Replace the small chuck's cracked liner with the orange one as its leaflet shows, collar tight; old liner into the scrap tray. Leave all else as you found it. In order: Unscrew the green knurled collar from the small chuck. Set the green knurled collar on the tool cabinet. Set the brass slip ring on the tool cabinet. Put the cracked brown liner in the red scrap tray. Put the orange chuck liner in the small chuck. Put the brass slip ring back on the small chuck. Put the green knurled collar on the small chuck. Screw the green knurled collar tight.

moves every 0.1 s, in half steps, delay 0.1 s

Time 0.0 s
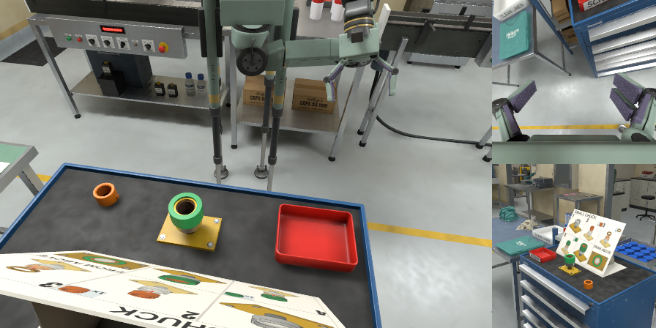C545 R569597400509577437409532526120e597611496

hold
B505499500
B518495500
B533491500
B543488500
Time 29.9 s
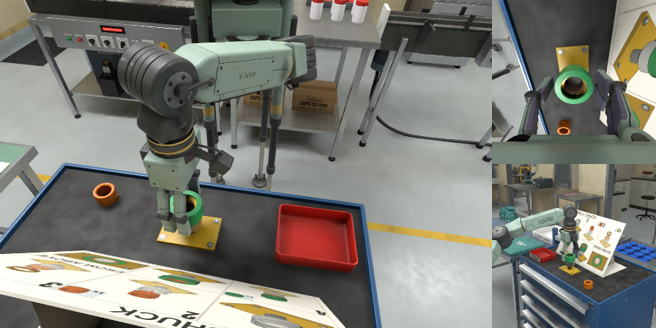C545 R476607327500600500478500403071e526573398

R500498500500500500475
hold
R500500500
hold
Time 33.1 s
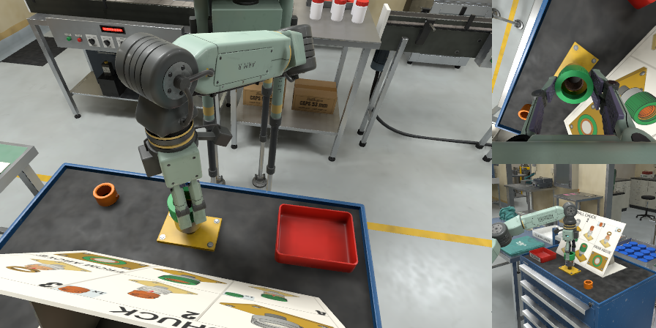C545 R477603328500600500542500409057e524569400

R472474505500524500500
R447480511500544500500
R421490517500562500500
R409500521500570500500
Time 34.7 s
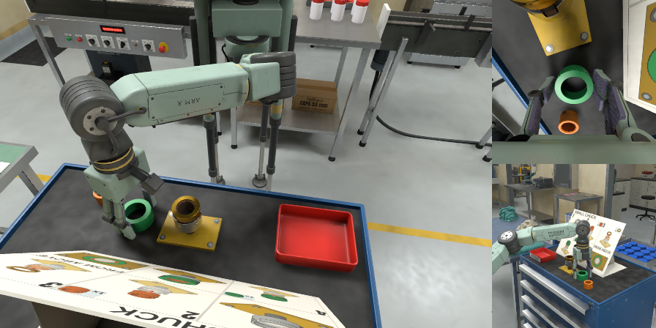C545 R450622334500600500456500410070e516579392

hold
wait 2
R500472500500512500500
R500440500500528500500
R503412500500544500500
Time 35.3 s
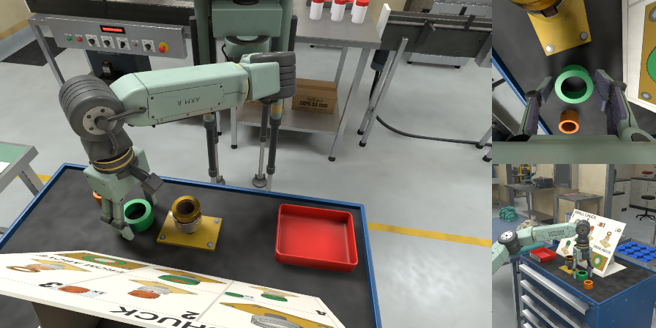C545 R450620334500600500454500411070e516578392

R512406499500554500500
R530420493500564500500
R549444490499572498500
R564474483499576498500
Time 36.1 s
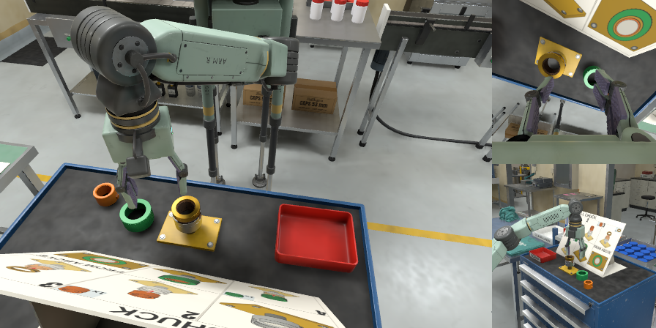C545 R469599329499600500400499490070e520574396

R542516490499546498491
R521522495502528499500
R506524498502510499500
R500522500
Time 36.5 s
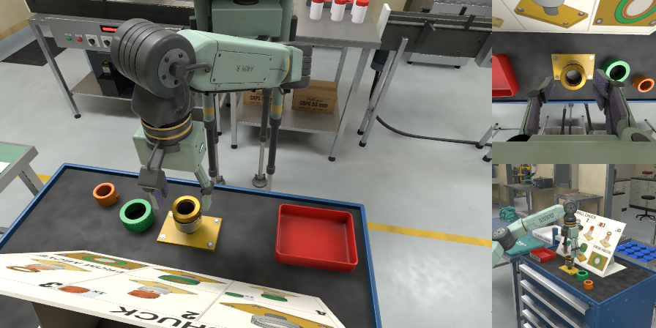C545 R476602328500600501402500519061e524576395

R500516500500498500481
R500510500
R500504500
hold
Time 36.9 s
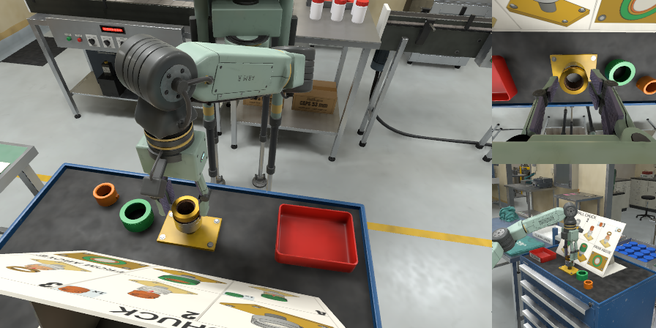C545 R476605328500600500402500518049e526577395

hold
hold
hold
hold
R500484500
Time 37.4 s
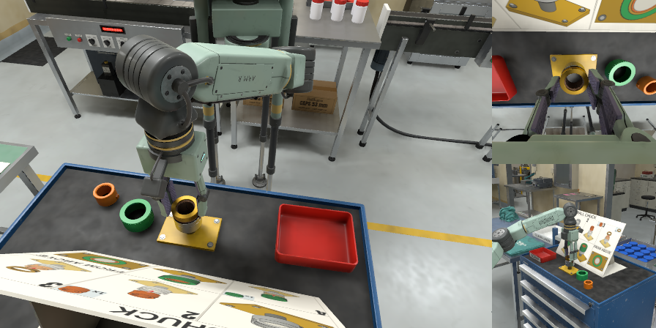C545 R476605328500600500402500518048e526577395

R503468500499504498500
R526466506499524498500
R553476512500544500500
R579490515501560502500
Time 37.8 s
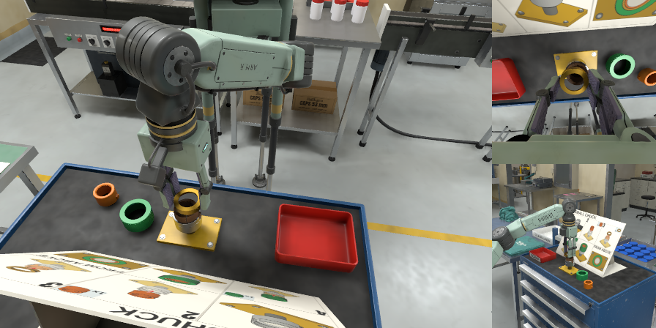C545 R481599329500600500406500533048e527575397

R590500516500570500500
R589520518500572500500
R578540516502568499500
R554570510502556499500
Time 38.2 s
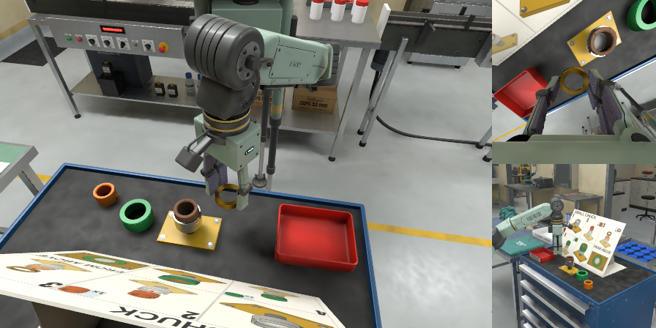C545 R499603332500600499434500575048e543579402

R528586505500542500500
R511582502500528500500e536530509
R504562502501516502500e523516508
R501538502500508500500
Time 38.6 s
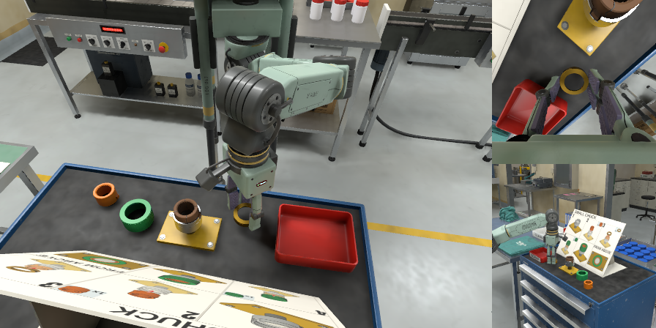C545 R503618333500600500451500587048e551585404

R500524500500502500513
R500510500
R500504500
hold
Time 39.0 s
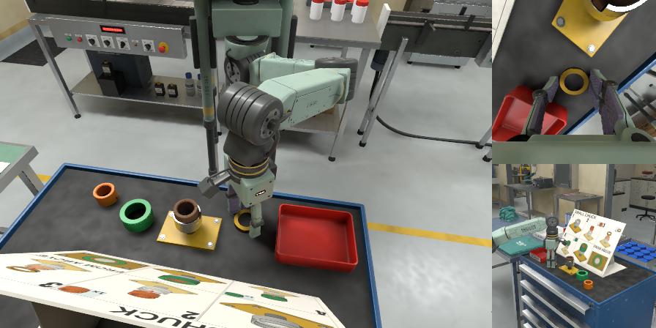C545 R503622333500600500453500588059e553587404

hold
hold
R500470500500492500500
R497440500500480500500
R492412499500468500500
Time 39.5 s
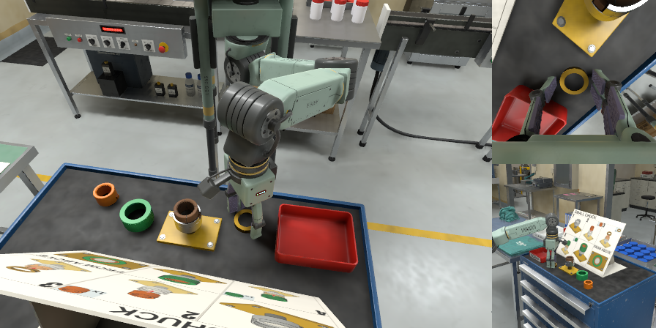C545 R503619333500600500450500586061e551584404

R480406497500458500500
R455422493500446500500
R426446486500434500500
R407476480500430500500
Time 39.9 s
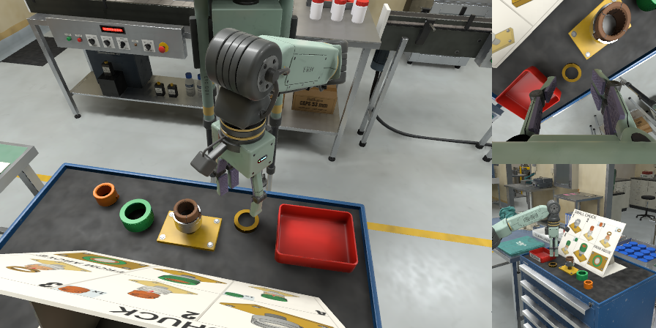C545 R497601332499600500424500565061e538575402

R402494479500432500500
R418508485499442498500
R441514490499456498492
R471522494500476500500
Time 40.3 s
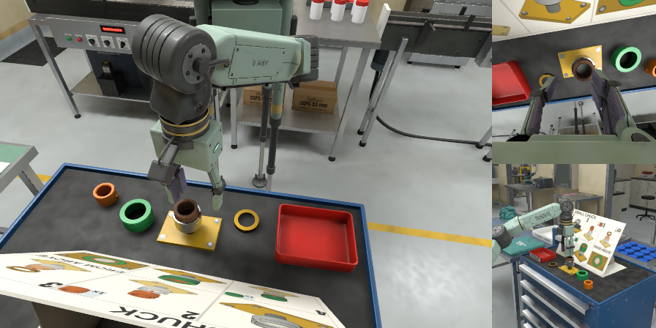C545 R480600328500600500404500528061e526573398

R490526497
R500526500
R500520500498502501480
R500512500
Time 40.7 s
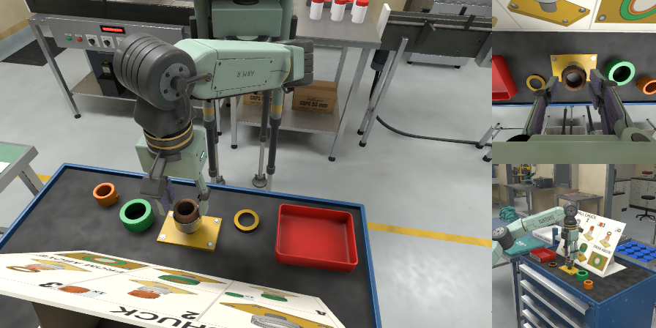C545 R476605328500600501402500518053e525575396

hold
hold
hold
hold
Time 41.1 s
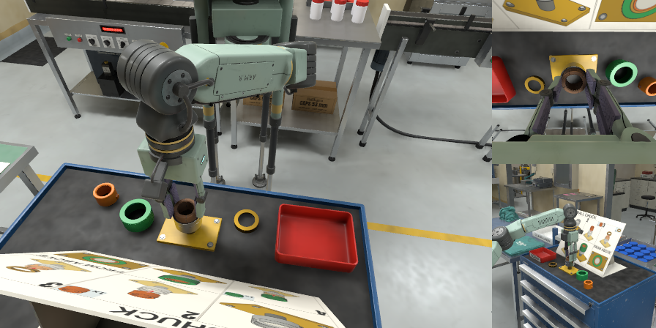C545 R476606328500600500402500519040e527575396

hold
hold
R500490500
R500480500
R500472500
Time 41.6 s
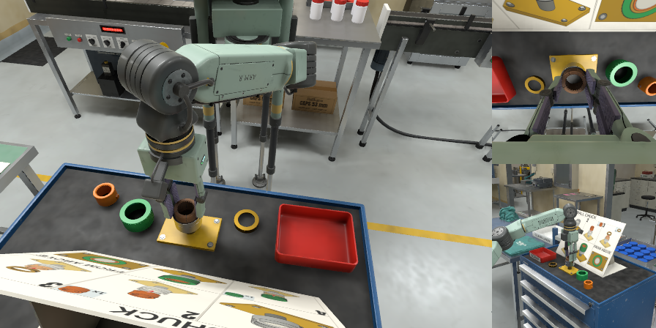C545 R476606328500600500402500519040e526575396

R504470499499498498500
R530470498490494497500
R562474500479488495500
R592486501469484495500
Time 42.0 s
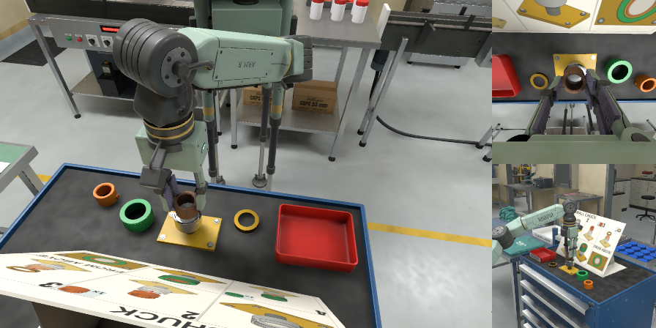C545 R478600327501600498401501517040e526572398

R608496499463480497500e618506556
R614504497462480498500e622534553
R614504497463480500500e613542555
R615502499462480498500e604534566
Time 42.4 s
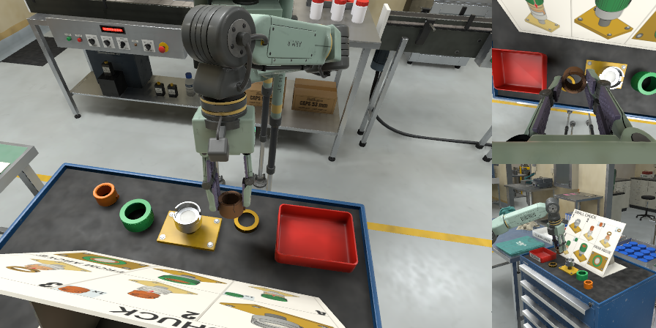C545 R502599327506595470400507501040e554575412

R612502501463480500500
R610508500461482501500
R605514499461484503500
R580528499467486502500
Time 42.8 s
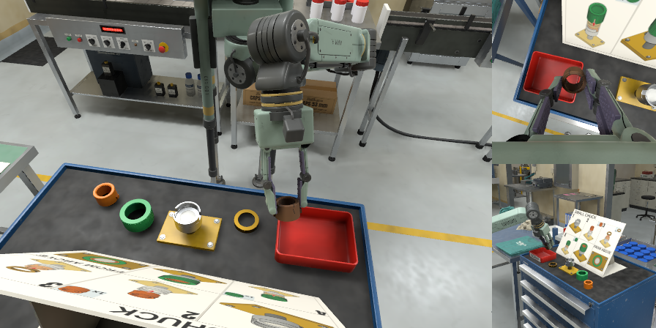C545 R522599327511585449401505487040e569580424

R546536499477490502500
R519528499488494501500
hold
hold
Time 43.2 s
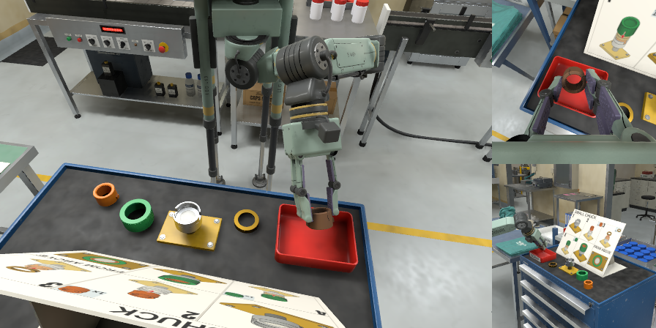C545 R534605327514575435402500479040e579587435

hold
R500518500
R500536500
R500546500
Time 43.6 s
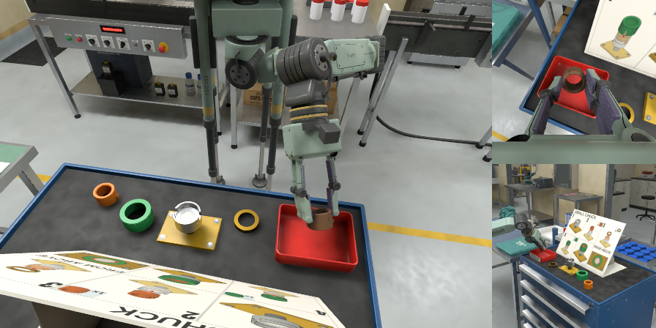C545 R534608327514575435402500479040e579589435

R500544500
R500534500
R500522500500500500517
R501512502
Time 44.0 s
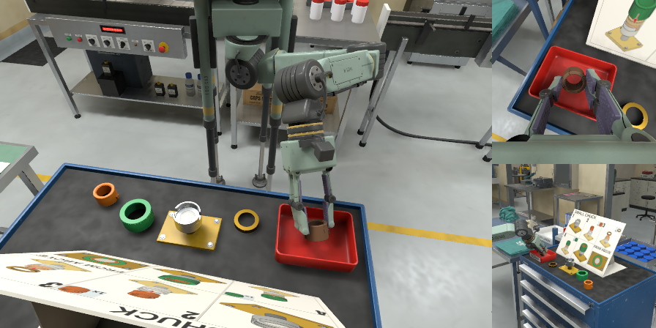C545 R534615327514575435402500479040e580591435

hold
R500500500
hold
hold
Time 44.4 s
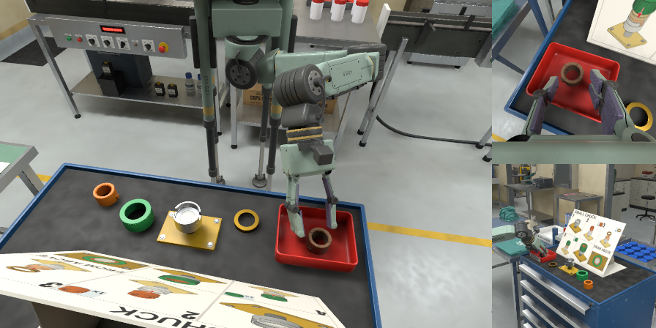C545 R534616327514575435402500479057e581592435

hold
hold
R498474511
R492446523500502500503
R471420535500506500500
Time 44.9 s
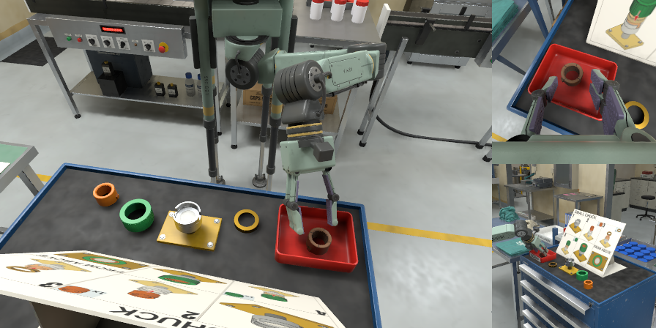C545 R534611329514575435402500479058e580590436

R448420537502510499500
R416444530502520496500
R387472521504528495500
R371492516504534495500
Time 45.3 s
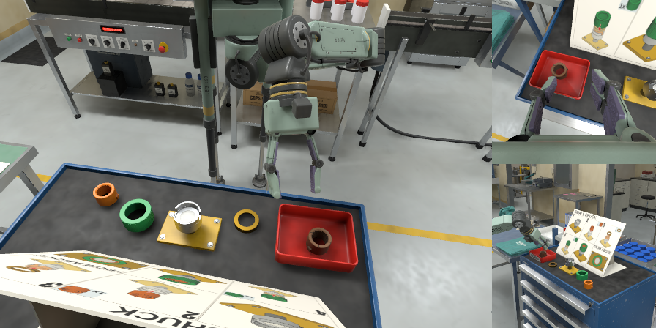C545 R517599336507575435400503492060e576582434

R370498514501534494500e465498444
R370500514501534494500e462522426
R373500512499534496500e456520428
R369502513499534496500e450504437
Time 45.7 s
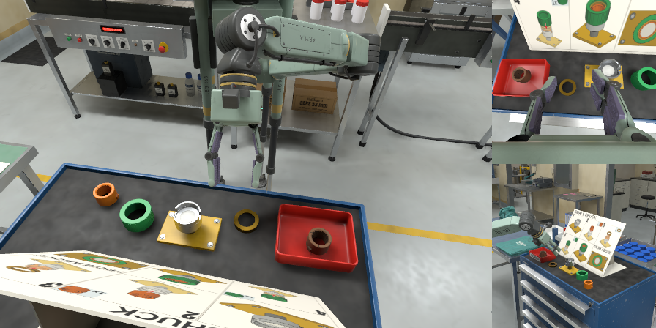C545 R494599338496576435401506513060e570583424

R372500513498534494500e444488446
R373500515507532490500e428490434
R376504515520530486500e405500418
R377508514534528483500e380490418
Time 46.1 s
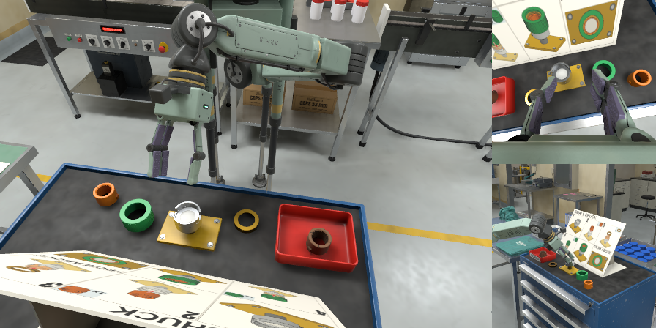C545 R464599342485580442409512539060e552582406

R387510514545524477500e361476432
R393508515553524474500e343474442
R397510517554524476500
R408522516552522480500
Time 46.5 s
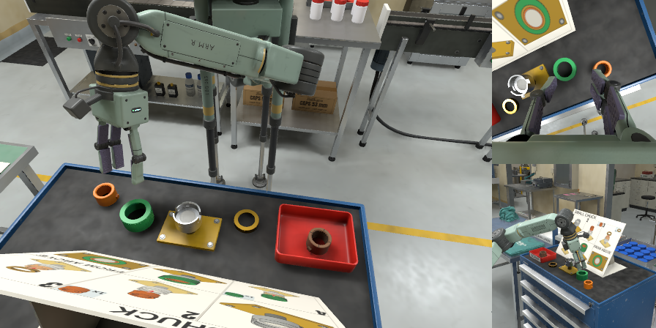C545 R444601344492596472418510556060e529578396

R419534514547518483500e361506481
R449546507527512490500
R480548502510504497500
R497538500
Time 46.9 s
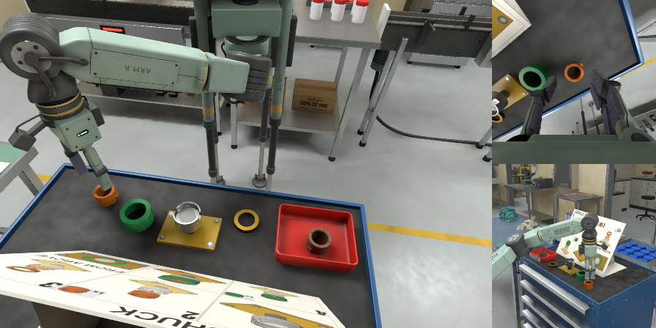C545 R430608347500600500426501567060e502579391

R500522497500500500500
hold
R500502500
hold
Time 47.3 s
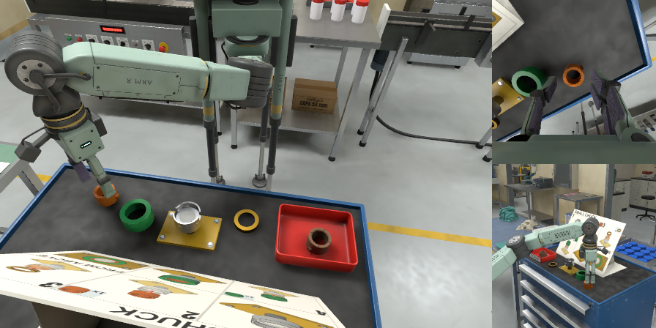C545 R430613347500600500426500567060e503582390

hold
R500512500500500500493
R500524500
R500530497
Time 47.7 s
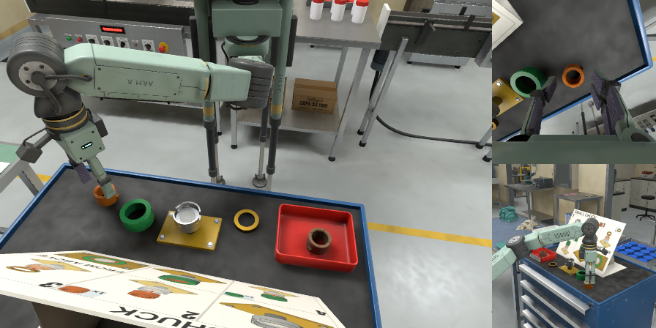C545 R430614347500600500426500567059e503582390

R500526497
R500516500
hold
hold
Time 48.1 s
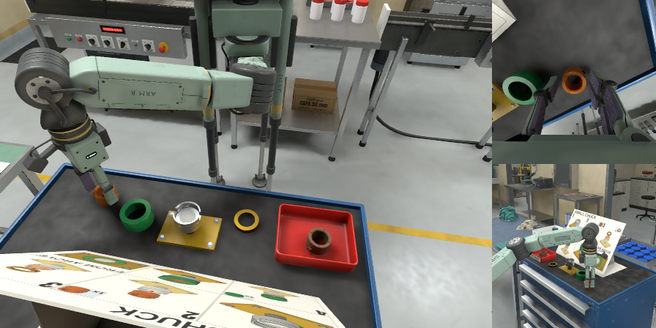C545 R430619347500600500426500567053e504585389

R500500500500500500480
hold
hold
hold
